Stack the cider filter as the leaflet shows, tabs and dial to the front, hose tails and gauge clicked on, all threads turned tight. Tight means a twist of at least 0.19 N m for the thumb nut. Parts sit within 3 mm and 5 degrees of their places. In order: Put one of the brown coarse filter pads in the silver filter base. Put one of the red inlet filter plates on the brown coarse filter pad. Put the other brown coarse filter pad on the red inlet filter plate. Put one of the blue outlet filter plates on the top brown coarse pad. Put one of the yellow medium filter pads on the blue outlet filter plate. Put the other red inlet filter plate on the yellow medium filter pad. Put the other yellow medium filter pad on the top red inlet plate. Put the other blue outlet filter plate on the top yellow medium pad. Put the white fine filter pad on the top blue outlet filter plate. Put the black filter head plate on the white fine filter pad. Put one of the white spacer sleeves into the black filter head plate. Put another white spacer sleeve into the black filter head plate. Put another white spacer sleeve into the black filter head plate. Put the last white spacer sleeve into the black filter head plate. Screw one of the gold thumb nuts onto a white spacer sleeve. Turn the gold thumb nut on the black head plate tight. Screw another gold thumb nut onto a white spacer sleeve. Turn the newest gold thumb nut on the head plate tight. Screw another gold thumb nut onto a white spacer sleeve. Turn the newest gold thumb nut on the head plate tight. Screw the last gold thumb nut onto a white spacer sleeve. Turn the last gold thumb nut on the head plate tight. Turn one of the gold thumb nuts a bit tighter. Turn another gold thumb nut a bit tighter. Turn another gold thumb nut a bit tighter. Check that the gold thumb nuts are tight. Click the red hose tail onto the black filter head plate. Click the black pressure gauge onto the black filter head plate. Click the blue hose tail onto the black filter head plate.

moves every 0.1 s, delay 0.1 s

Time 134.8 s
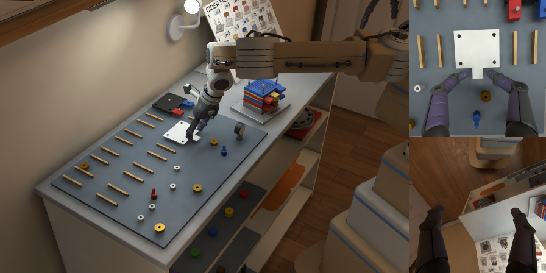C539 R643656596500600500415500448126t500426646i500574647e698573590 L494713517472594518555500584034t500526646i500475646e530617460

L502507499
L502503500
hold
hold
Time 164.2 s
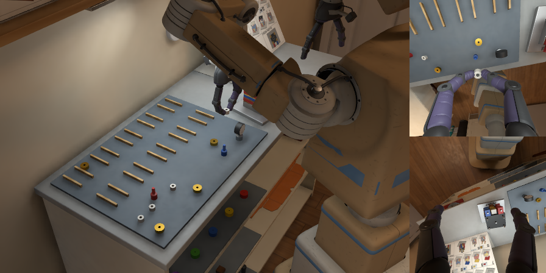C539 R587656546500600500415500448126t500426646i500574647e642573539 L517681506500600499569501572010t500514646i500487646e496592460

L507499505
hold
hold
hold
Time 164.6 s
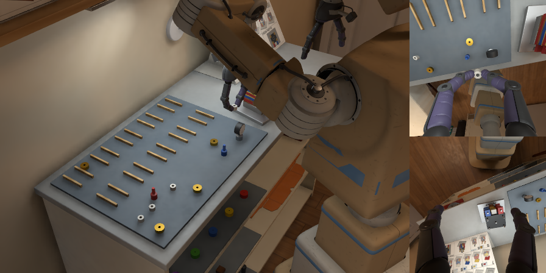C539 R588656546500600500415500448126t500426646i500574647e642573539 L521681509500600500569500572010t500514646i500487646e499593464

hold
hold
L500498498
hold
hold
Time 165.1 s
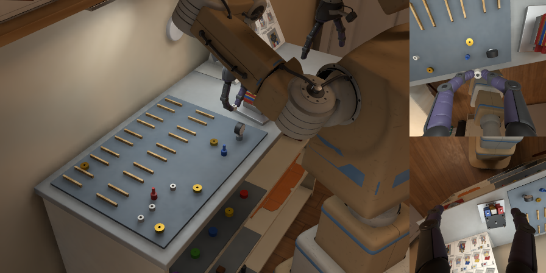C539 R588656546500600500415500448126t500426646i500574647e642573539 L521681509500600500569500572010t500514646i500487646e499593464

hold
B501497500
B504490500
B509479500
B514468500
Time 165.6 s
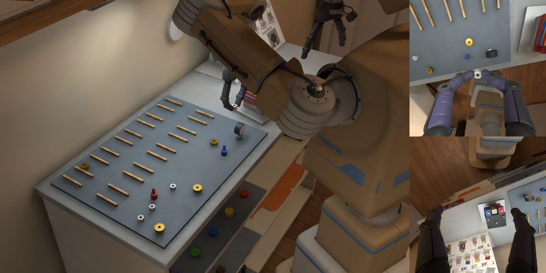C539 R588656547501600500415501448126t500426646i500574647e643573541 L522681510500600500569500572010t500514646i500487646e500593465

B518458500
B521450500
B524444500
B525443500
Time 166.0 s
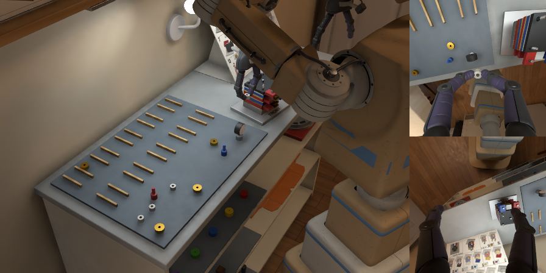C539 R600656563500600500415500448126t500426646i500574647e654573557 L533681526500600500569500572010t500514646i500487646e512593481

B525441500
B525441500
B523446500
B520453500
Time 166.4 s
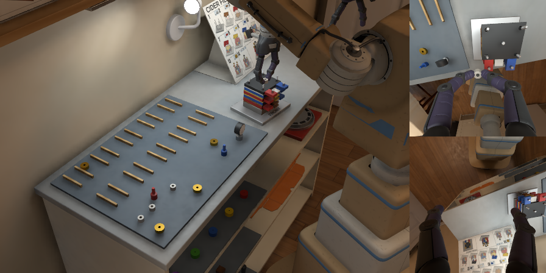C539 R615656585500600500415500448126t500426646i500574647e670573579 L549681548500600500569500572010t500514646i500487646e527593503

B516462500
B512471500
B507483500
hold
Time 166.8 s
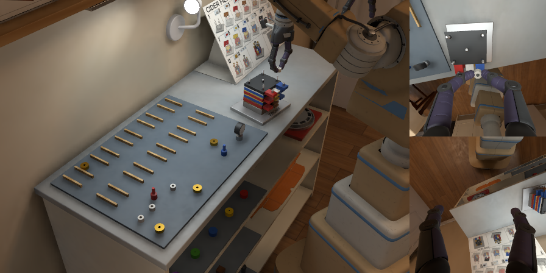C539 R627656601500600500415500448126t500426646i500574647e680573594 L560681564500600500569501572010t500514646i500487646e537593517

hold
hold
hold
hold
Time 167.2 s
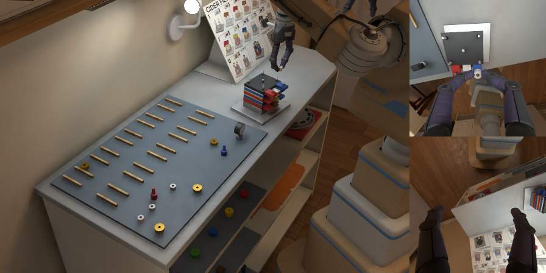C539 R627656601500600500415500448126t500426646i500574647e681573595 L561681564500600500569500572010t500514646i500487646e538593519

hold
hold
L499502501
L498506503
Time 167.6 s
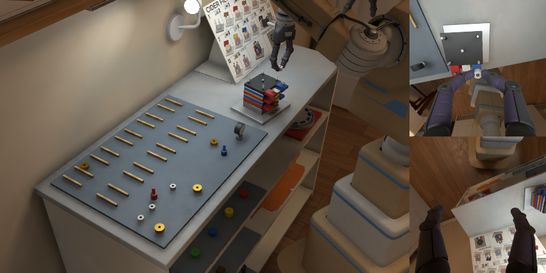C539 R627656602500600500415500448126t500426646i500574647e681573595 L561681565500600500569500572010t500514646i500487646e539593519

L498509504
L498511503
L499510501
L501507500501500500500
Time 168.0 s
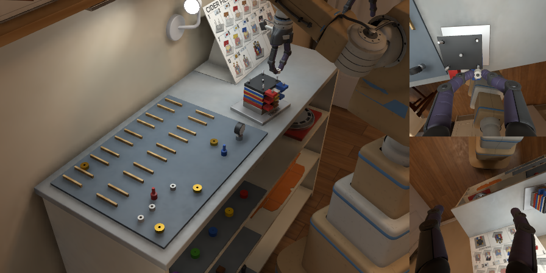C539 R627656602500600500415500448126t500426646i500574647e681573595 L560685566500600499569500572010t500514646i500487646e539595521

L502504499
hold
hold
L500498499
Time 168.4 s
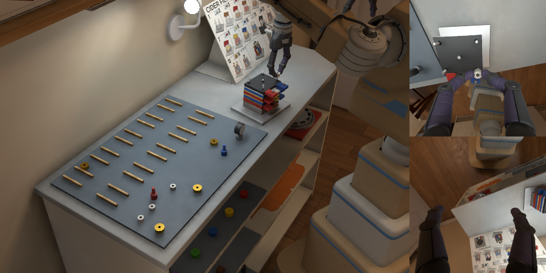C539 R627656602500600500415500448126t500426646i500574647e681573595 L560688567500600500569500572010t500514646i500487646e539597521

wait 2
L501500499
L501501499
L501503499
L501505499
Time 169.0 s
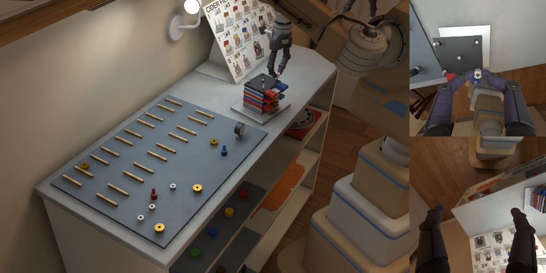C539 R627656602500600500415500448126t500426646i500574647e681573595 L560688567500600500569500572010t500514646i500487646e538597521

L501507499
L501508499
L501507499t500495498i500507497
L501504499t500498499i500502499
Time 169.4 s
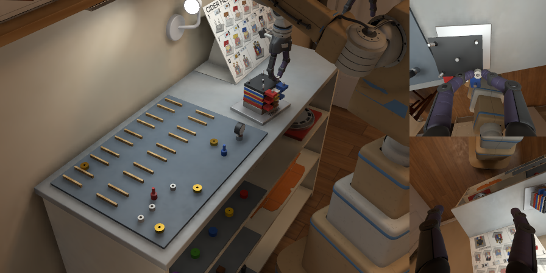C539 R627656602500600500415500448126t500426646i500574647e681573595 L560692567500600500569500573010t500514646i500487646e538599522

Lt500501500i500499500
Lt500503500i500497500
Lt500505500i500495500
Lt500507500i500493500
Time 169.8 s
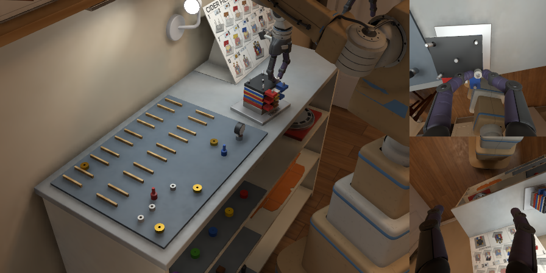C539 R627656602500600500415500448126t500426646i500574647e681573595 L560693567500600500569500572015t500516646i500485646e538600522

Lt500505500i500493500
Lt500502500i500494501
hold
Li500497501
L500499499
hold
